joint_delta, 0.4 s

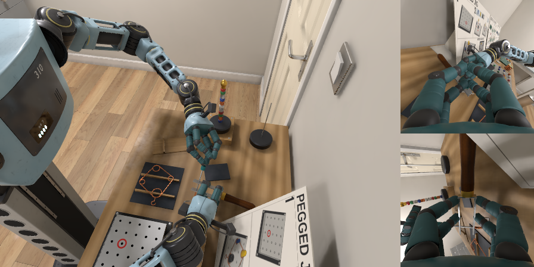R joints 24 46 -45 101 -88 39 -51, 496 -67 53, 32 81 -50, -19 -46 -87, 24, tips 19 -20 130, 19 20 130, -19 20 130, -19 -21 130. L joints 49 50 -74 104 -44 22 -141, 483 -1 136, 26 -94 -24, -82 -34 45, 0, tips 18 5 130, 19 -6 131, -19 -5 131, -19 7 131. Torso joints 705. Base. Camera 457 -400 699, 1 65 -76, 100 0 1

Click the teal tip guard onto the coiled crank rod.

R499499501498501499493485t500527487i501459475m499460475r501542472 L490486498490496494492500t500499499i500504498m500504498r500496498 B500500500
